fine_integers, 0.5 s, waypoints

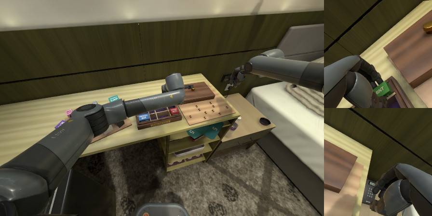R 729 -419 141, -1 1 -100, 100 0 -1, 13, tips 17 32 124, 25 62 125, 6 62 124, -13 40 66. L 679 -33 63, 1 1 -100, -96 -27 -1, 24, tips 16 -24 123, 25 -64 125, 6 -64 125, -13 -42 57. Base. Camera 130 1 560, 69 1 -73, 2 -100 0
72919,-41937,14103,-22108,-22130,-1,1311,1654,3208,12382,2484,6172,12453,560,6166,12444,-1310,4011,6646,67883,-3329,6256,-24931,18911,-54,2373,1623,-2378,12344,2507,-6416,12456,560,-6386,12493,-1347,-4202,5689,0,0,0

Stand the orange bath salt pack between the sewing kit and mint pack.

72912,-41927,14124,-22110,-22131,-2,1302,1664,3215,12383,2465,6169,12454,560,6201,12444,-1327,4009,6656,67901,-2962,9059,-24929,18911,-59,5106,1618,-985,12341,2633,-8089,12457,560,-8164,12494,-1347,-4102,6189,-3,0,2
